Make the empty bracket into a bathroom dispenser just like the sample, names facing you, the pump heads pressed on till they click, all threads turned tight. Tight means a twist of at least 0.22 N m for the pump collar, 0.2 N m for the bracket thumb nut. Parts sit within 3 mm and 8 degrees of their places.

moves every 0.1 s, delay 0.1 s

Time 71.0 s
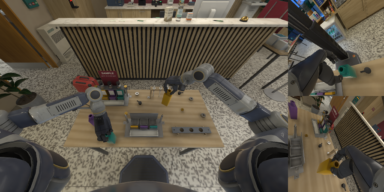C552 R539619349500600501419499559017t515528624i524559625m507561625r490542556l478542551e614585282 L448641293500600501475499597048t515485624i524422625m507422625r490460566l479461559e385578276 E500552

R463493481500460501500e478498529
R463494481500460501500e473496532
R463496482500460500500e469495533 L500500499
R463497482500460500500e464494534
R464498482500460501500e459493533
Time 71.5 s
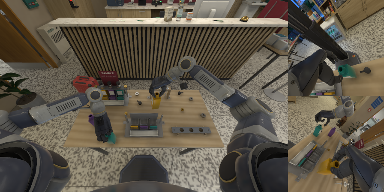C552 R519616339499600500401499485017t515528624i524559625m507561625r490543556l478542551e599583299 L448642293500600501475500597048t515485624i524422625m507422625r490460566l479461559e385578276 E500552

R464499482499460501500e454492531
R464501481500460500500e449491529
R463503481500460500500e445490525
R463506481500460500500
R464511482500461500500
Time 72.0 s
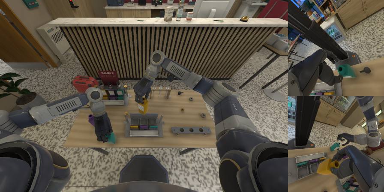C552 R498617329498600498440497420017t515528624i524559625m507561625r490543556l478542551e571578314 L448642293500600500475500597048t515485624i524422625m507422625r490460566l479461559e385578276 E500552

R467519483500463500500
R479533488500476500500e459506500
R492545494500490500500e482515495
R500539498e492514496
R502526499501500501500
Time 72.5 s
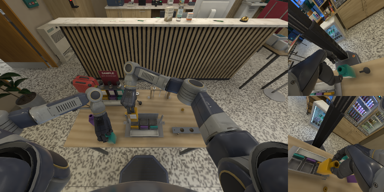C552 R486634324500600496481497402017t515528624i524559625m507561625r490543556l478542551e553582314 L449642293500600501475500597048t515485624i524422625m507422625r490460566l479461559e386578276 E500552

R501513499
R501505499t501521493i498492497m499489495r500501500
Rt501520494
hold
hold
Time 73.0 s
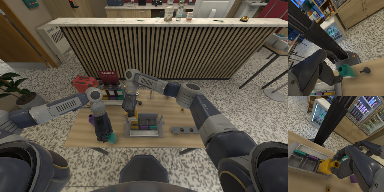C552 R486639324500600497481497402018t515528624i524559625m506562625r490543556l478542551e553584314 L448642293500600501475500597048t515485624i524422625m507422625r490460566l479461559e385578276 E500552

hold
hold
hold
R502499498 L502499499
hold
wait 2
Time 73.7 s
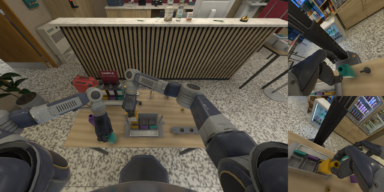C552 R486639324499600497481497402018t515528624i524559625m506562625r490543556l478542551e553584314 L449642293500600500475500597048t515485624i524422625m507422625r490460566l479461559e386578276 E500552

R497501494505499496500
R493503490510498492500 L501500498
R493505490509499493500
R496506493505500496500
R497504494
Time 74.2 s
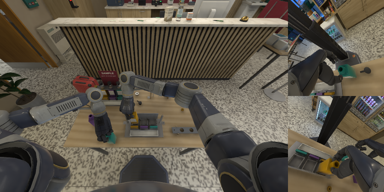C552 R484641321508599508483510402018t515528624i524559625m506562625r490543556l478542551e550583314 L449642293500600501475500597048t515485624i524422625m507422625r490460566l479461559e386578276 E500552

R497501494
R496500494
R497500495
R502500500498500502500
R507502505496500505500
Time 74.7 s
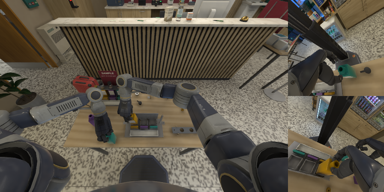C552 R482642319509599509483510402018t515528624i524559625m506562625r490543556l478542551e549584313 L449642293500600500475500597048t515485624i524422625m507422625r490460566l479461559e386578276 E500552

R512504509493500507500
R513505511493500507500
R509503507496500505500
hold
Rt500520494i499492498
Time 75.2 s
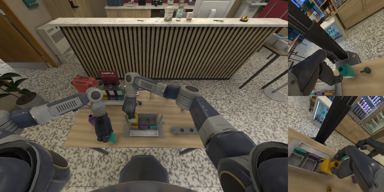C552 R486644323499600500482499402018t515528624i524559625m506562625r490543556l478542551e553587312 L449642293500600500475500597048t515485624i524422625m507422625r490460566l479461559e385578276 E500552

hold
R501500499
R502504500499500500500
R503507500e498500500
R503508500e499500500
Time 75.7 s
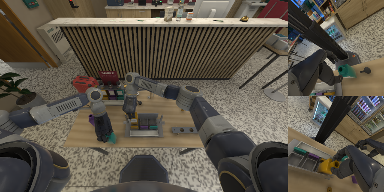C552 R486646323499600499482498402018t515528624i524559626m506562625r490543556l478542551e553587313 L449642293500600500475500597048t515485624i524422625m507422625r490460566l479461559e385578276 E500552

R502507501500500501500
R502504499 L501499499
R501501499
hold
R501499499
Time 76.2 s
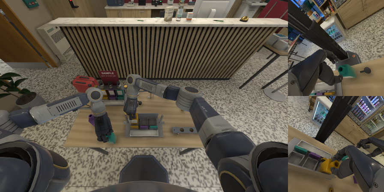C552 R487648324498600498482498402018t514528624i524559626m506562625r490543556l478542551e553588312 L449642293500600500475500597048t515485624i524422625m507422625r490460566l479461559e385578276 E500552

Rt501515496i498494498m500491496
Rt500505499i499498499m500497499
R501498499t500499500i500501500m500501500
Rt500498500i501502500m500502500
R501497499t500497500i500503500m500503500
R501489499t500496500i500504500m500504500
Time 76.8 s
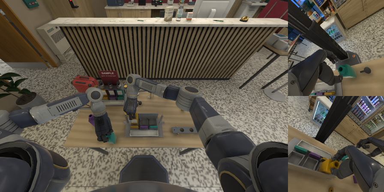C552 R487648324498600498482498402023t514525625i524561626m506564626r490543556l478542551e553588312 L449642293500600500475500597048t515485624i524422625m507422625r490460566l479461559e386578276 E500552

R501481498501500499500t500492500i500512500m500509500r500498503l500498504
R501481498t501496500i500511500r500499503l500499503
R501484499501500499500r500498506l501498506
R501489499r500499504l500500503
R501495499l500500503
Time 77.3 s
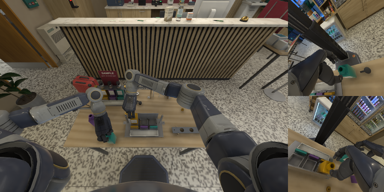C552 R487639324500600500482500402038t515520625i524573626m506573626r490541562l479540556e554584314 L449642293500600500475500597048t515485624i524422625m507422625r490460566l479461559e385578276 E500552

Rr500500502l500500502
R501499499r500500502
Rr500500502
Rr500500502l500500501
L501501499t500496500i500504500m500504500
Rr500500502 L500509499t500495500i500505500m500505500
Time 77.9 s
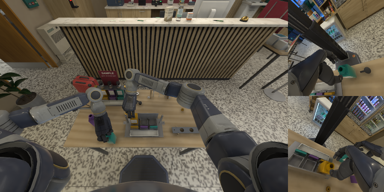C552 R487639324500600500482500402039t515520625i524573626m506573626r490541565l478540559e554584314 L449642293500600500475500597047t515484624i524422625m506422625r490460566l479461559e386578276 E500552

Rr500499501 L500516499m500505500
Rl501499501 L500517499t500496500i500504500m500505500
L500514499t500497500i500504500m500505500
L500508499t500497500i500504500m500505500
L501503499t500497500i500504500m500505500
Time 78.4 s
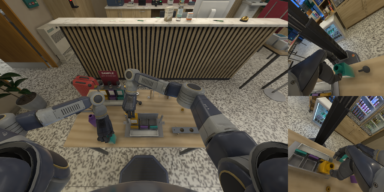C552 R487639324500600500482500402039t515520625i524573626m506573626r490540566l479539560e554584314 L448650293500600500475500597033t515478624i524429625m506431625r490460566l479461559e386582276 E500552

Lt500496500i500504500m500505500
L501500499t500496500i500504500m500505500
Lt500496500i500504500m500505500
Lt500496500i500504500m500506500
Lt500501500i500504500m500501499
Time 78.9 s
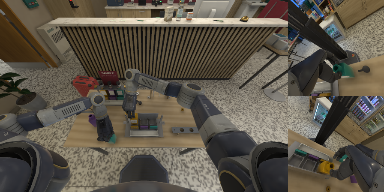C552 R487639324500600500482500402039t515520625i524573626m506573626r490540566l479539560e554584314 L448650293500600500475500597023t515474624i524435625m507437626r490460566l479461559e386582276 E500552

Li500504500m500500499
Li500504500
Li500504500
Li500505500
Lt500495499i500501499m500502499
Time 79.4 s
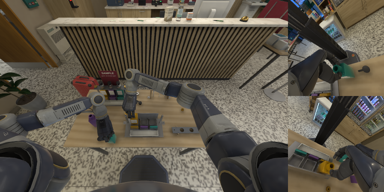C552 R487639324500600500482500402039t515520625i524573626m506573626r490540566l479539560e554584314 L448650293500600500475500597022t515476624i524441626m507437625r490460566l479461559e386582276 E500552

R501498499 L501497499t501487497i499503498m500505498r500500498l500500498
R503488500500502500500 L501486499t501485497i499504498m499506498r500500497l501500497
R506476503500506500500e510488504 L501472499t501486497i499506498e498485503
R514467510500517500500 L501457498t501484496i498508498m499508497r500500497l501499497e496478503
R522464516500527500500 L503447499500499500500t501482495i498510497m500510496r500500497e496476503
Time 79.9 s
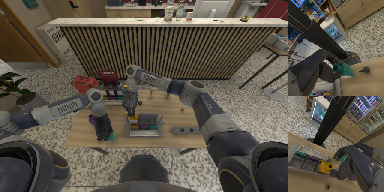C552 R490630326500600500470500405039t515520625i524573626m506573626r490540566l479539560e560581315 L448639293500600501475499597018t515472624i524440625m506437625r490460562l479460556e385577276 E500552

R528468520500533500500 L508445501499493500500t501481494l500500498e497477503
R530475522500536500500 L514450504499484500500t502478493i498511496m500511495r500500497l500500498e498480502
R530481524500538500500 L522464508500473500500t502475491i498512495m499512494l500500498e499488500
R529485523500538500500 L528477511500464500500t502474491i498513495m499513494r500499497l500499498e498494497
R529487523500537500500 L531485512499461499500l500499498e498496496
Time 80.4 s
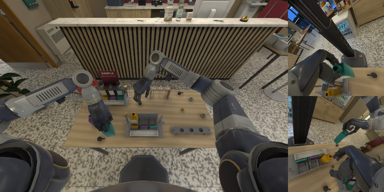C552 R505617339500600500416500446039t515520625i524573626m506573626r490540566l479539560e584579309 L457616296500600500440499580017t515472624i524441625m506438625r491460558l479460553e383568276 E500552

R529490523500537500500 L532490512500460499500e498498495
R530493523500537500500 L532493513500459499500i497512495r499499499l500499499e497495494
R530495522500537500500 L532494513500459499500e499492497
R529497523500538500500 L532495513501459499500e499486499
R528499523500537500500 L532497513501460499500r500498499e501480505
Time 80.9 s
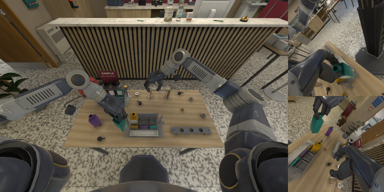C552 R521614352500600500401500515039t515520625i524573626m506573626r490540566l479539560e601578299 L474612304500600500401500517017t515472624i523441625m506438625r490458557l478458551e382563274 E500552

R526501520501533500500 L528498511500464499500e505473510
R523502517501529500500 L525499510501469499500e509461514
R520504516500526500500 L523500509501471499500e514471519
R519507516500525500500 L523500508501471499500e515495525
R519512516500526500500 L523500508501471499500e521508532
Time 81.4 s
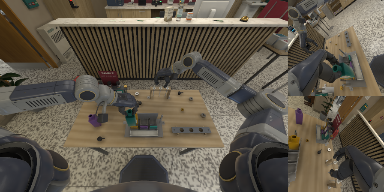C552 R534616363500600500424500565039t515520625i524573626m506573626r490540566l479539560e608577293 L488612309500600500410500457017t515472624i523441625m505438625r490457556l478458551e388549284 E500552

R516513513501522500500 L524500509501470499500
R511513507501514500500 L525501510501468499500
R506513503500508500500 L527502511501467500500
R503508501 L530504512501464500500
R501504500 L532506512501461500500e575506545
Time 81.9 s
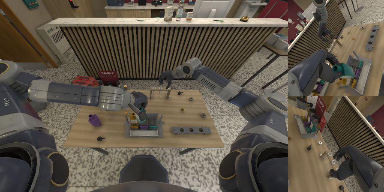C552 R539622367500600500443500582039t515520625i524573626m506573626r490540566l479539560e610579291 L502613316501600501451501413017t515472624i523441625m505438625r490457556l478458551e412552307 E500552

L532508512501459500500e582507535
L532511512501459500500e580511524
L531517512501460501500t501475491e577516513
R499499498 L528525510501464501500
L517538506501477501500
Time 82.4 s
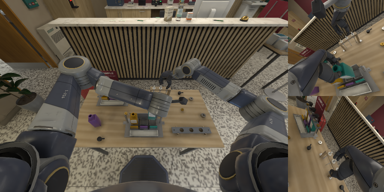C552 R539622367500600500443500582039t515520625i524573626m506573626r490540566l479539560e609579291 L520620323500600502523502403017t515472624i523441625m505438625r490457556l478458551e452559318 E500552

L505547502501490500500e518527498
L499539500e506519498
L498525499
L499513498
L499505499t501478492i499510496m500511495
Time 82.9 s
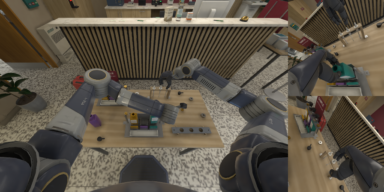C552 R539623367500600500442500582039t515520625i524573626m506573626r490540566l479539560e610579291 L521639323499600503532503405017t515472624i523441625m505438625r490457556l478458551e458570317 E500552

L499501499t500483495i499508498m500509497
L499500499i499508497
Lm500509496
hold
hold
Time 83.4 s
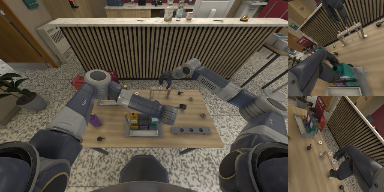C552 R539623367500600500443500582039t515520625i524573626m506573626r490540566l479539560e609579291 L521640323499600503531503405018t514473624i524442625m506438625r490457556l478458551e458570317 E500552

hold
R498499499 L498499499
R497499499 L497499499
hold
hold
Lt502482495i498507498
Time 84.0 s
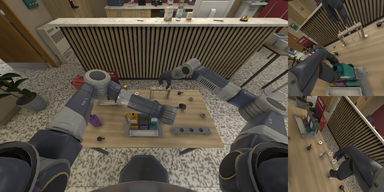C552 R539623367500600500443500582039t515520625i524573626m506573626r490540566l479539560e609579291 L521640323499600503532503405018t514473624i524442625m506438625r490457556l478458551e457570317 E500552

hold
L502500498502500504500
L506503495505500509500
L508505494506500510500
L506506494505500507500
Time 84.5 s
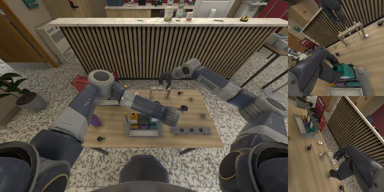C552 R539623367500600500443500582039t515520625i524573626m506573626r490540566l479539560e609579291 L522641323491599508531510405018t514473624i523441625m506438625r490457556l478458551e467571316 E500552

L504505494503500503500
L503502494501500501500
L503500494
L504500494
L501501498499500499500e501498500
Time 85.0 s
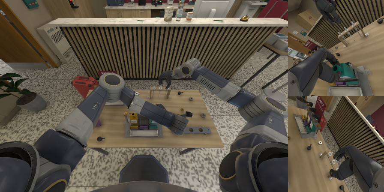C552 R538623367500600500443500582039t515520625i524573626m506573626r490540566l479539560e609579291 L525642320486598511530515406018t514473624i523441625m506438625r490457556l478458551e472573314 E500552

L495502503497500496500
L490502508494500494500
L487504510492500493500
L489503509494500494500t503480494i499508497m500510496
L494501503t503482495m500509496
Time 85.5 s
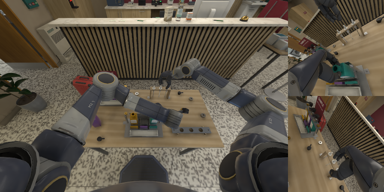C552 R538623367500600500443500582039t515520625i524573626m506573626r490540566l479539560e609579291 L522644323494600502531504405018t514473624i523442625m506438625r490457556l478458551e460573317 E500552

Lt503479493i498509496m500510495
Lt502482495i498507497m499509496
hold
L499502500
L498506501500500499500t503480494i499508497m500510496
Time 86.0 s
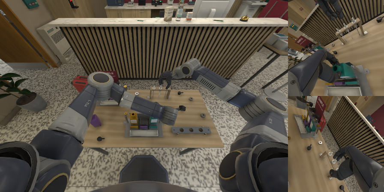C552 R538623367500600500443500582039t515520625i524573626m506573626r490540566l479539560e609579291 L521645324496600501531502405018t514473624i523442625m506438625r490457556l478458551e459573317 E500552

L497509501499500499500t503478493i499509497m500511495
L497509501t503480494
L498506500500500499500t503482495i498507498m500509496
Li498507497
hold
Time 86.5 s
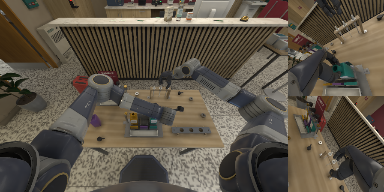C552 R539623367500600500443500582039t515520625i524573626m506573626r490540566l479539560e609579291 L521649324497600500531501405018t515473624i524441625m507438625r490457556l478458551e458575316 E500552

hold
Lt501491498i499504499m499505498
L499498499t499500500i500500501m500501500
Lt500501500i500498500m500499500
L499497499t500503500i500497500m500497500e501495501
L499489499t501503500i500496500m500496500
L499481499500500499500t501507500i500489500m500492500r500501502l500501501
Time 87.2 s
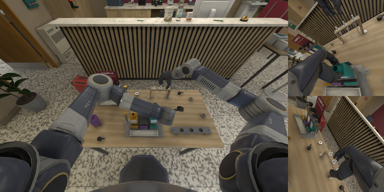C552 R539623367500600500443500582039t515520625i524573626m506573626r490540566l479539560e609579291 L521647324497600500531501405023t514475624i523439625m506435625r490457556l478458551e458573317 E500552

L498480499500500498500t501505500i500489500m500492500r500500504l500500503
L499484499500500498500t500502500r500501504l500501504
L499490499r500503504
L499495499r500503504l501502505
Lr500500503l501502503
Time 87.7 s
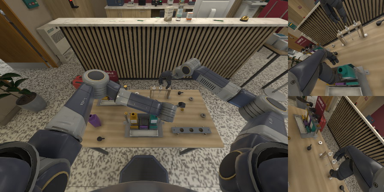C552 R539623367500600500442500582039t515520625i524573626m506573626r490540566l479539560e609579291 L521639324499600500531500405038t515480624i523427625m506427625r490459561l478459555e456570317 E500552

Lr500499504l501501503
Lr500500502
Lr500500502l500500501
R499498499 L498498499500499499500t500504500i500495500m500495500r500501501l500500501
R499489499 L492489499500497499500t500505500e494493501
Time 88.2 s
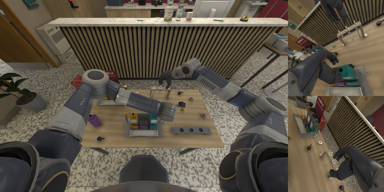C552 R539623367500600500443500582039t515520625i524573626m506573626r490540566l479539560e609579291 L520639324499600500531500405038t515480624i523427625m506427625r490459565l479461559e456570317 E500552

R499479498 L483481498500494500500e488488502
R498469498 L468478498500487500500e480489501
R498465499 L454480498500481500500e473477501
R498471499e499490504 L445485497500478500500e470462499
R499481499e498493504 L440489497500477500500e467463495
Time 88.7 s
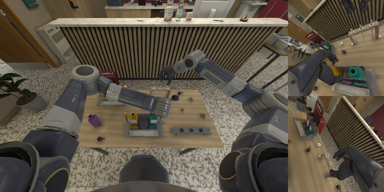C552 R538609367500600500442500582039t515520625i524573626m506573626r490540566l479539560e609572293 L504630324500600500552500415047t515484624i524422625m506422625r490460566l479461560e444558318 E500552

R500489499 L440492497500476500500e461476492
L440495497499475501500e462477489
L439497497499475501500e460481486
L439499497500475501500e456490483
R499499499 L440501497500476500500e455496479
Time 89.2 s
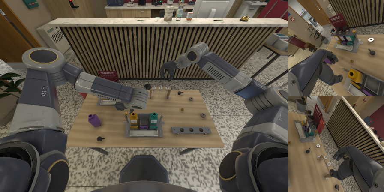C552 R539606367500600500442500582039t515520625i524573626m506573626r490540566l479539560e609571293 L471627323500600500585500447047t515484624i524422625m506422625r490460566l479461560e421548311 E500552

R499499499 L440502497500476500500e455497475
L440504498500476501500e460498474
L441507498500476501500e462500472
L442509497500476500500e467501471
L443512497500476500500e469503470
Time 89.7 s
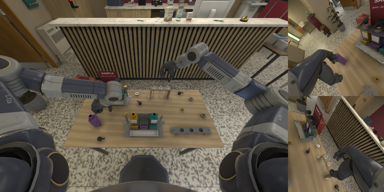C552 R539606367500600500442500582039t515520625i524573626m506573626r490540566l479539560e610571293 L439630323500600500600500491047t515484624i524422625m506422625r490460566l479461560e398547296 E500552

L447517498500478500500e476508475
L454521497500482501500
L470520498500488501500e490517490
L485516499500494501500e495518496
L495509499500498500500e498509499
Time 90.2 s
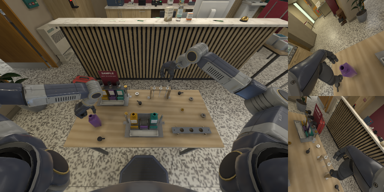C552 R539605367500600500442500582039t515520625i524573626m506573626r490540566l479539560e610571293 L415639322500600500597500524047t515484624i524422625m506422625r490460566l479461560e389553286 E500552

L499504499
L501501499
hold
hold
hold
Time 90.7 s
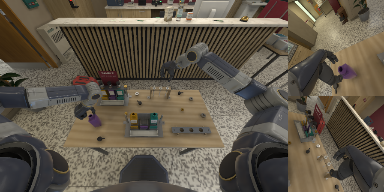C552 R539605367500600500442500582039t515520625i524573626m506573626r490540566l479539560e610571293 L414642322500600500597500525047t515484624i524422625m506422625r490460566l479461560e389554286 E500552

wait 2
R501499499 L501499499
L502500499
hold
R501500499
L500499499
L500500499t500495500i500504500m500504500
R500499498 L499508499t500494500i500505500m500505500
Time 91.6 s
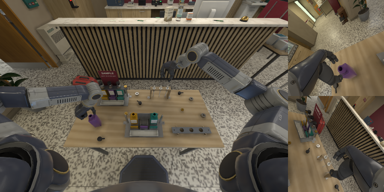C552 R539606368500600500443500582039t515520625i524573626m506573626r490540566l479539560e610571293 L415642322500600500597500525047t515484624i524422625m506422625r490460566l479461560e389554286 E500552

L499516499t500494500
L499517499t500496500i500505500m500505500
L500514499t500496500i500504500m500505500
L500509499i500504500m500505500
L500504499t500496500i500504500m500505500
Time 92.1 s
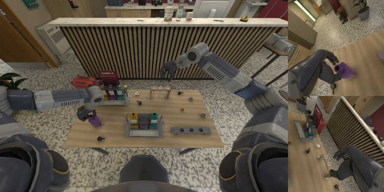C552 R539605367500600500442500582039t515520625i524573626m506573626r490540566l479539560e610571293 L415649322500600500597500525032t515477624i523430625m506430625r490460566l479461560e390560288 E500552

Lt500496500i500504500m500505500
Lt500496500i500504500m500505500
Lt500496500i500504500m500505500
Lt500501500i500504500m499500500
Li500505500m500499500
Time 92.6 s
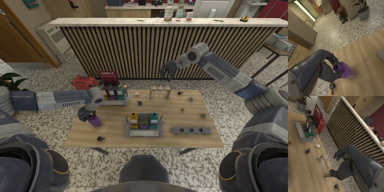C552 R539605367500600500442500582039t515520625i524573626m506573626r490540566l479539560e610571293 L414650322500600500597500525022t515473625i524435625m506436626r490460566l479461560e390560288 E500552

Lt500498500i500501500m500501500
Lt501486497i499504499m500506498r500500499l500500499
Lt502477493i499507497m500511496r500500497l501500497
Lt502481494m500509496
Lt502480494i499509497m499510496r500500497
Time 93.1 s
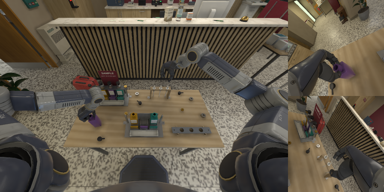C552 R539605367500600500442500582039t515520625i524573626m506573626r490540566l479539560e610571293 L414650322500600500597500525019t515471624i524437625m506437625r490460564l479461558e390560288 E500552

L501498499i498510497m499511496r500500497l501500497
L502487499500502500500t502480494
L505474499500507500500t502479493r500500497e501480499
L512463499500519501500t502478493i499511497r500500497l500500498e500469497
L519459499500530501500m500511495l500500498e500466494
